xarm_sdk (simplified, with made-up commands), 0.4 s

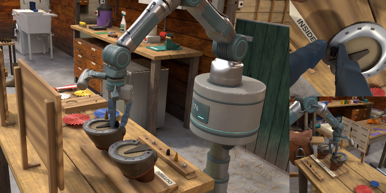R 652 174 135, 0 -1 -100, 79 -61 0, 22. Base. Camera 1004 1180 622, -40 -85 -34, -91 40 5
arm.set_servo_cartesian([651.8, 174.3, 135.0, 179.9, 0.3, 52.6])
arm.set_gripper_position(212)
base.move(0.0, 0.0, 0.0)

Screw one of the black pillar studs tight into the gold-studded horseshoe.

arm.set_servo_cartesian([655.7, 179.6, 135.3, 179.9, 0.5, 88.4])
base.move(0.1, 0.0, 0.0)
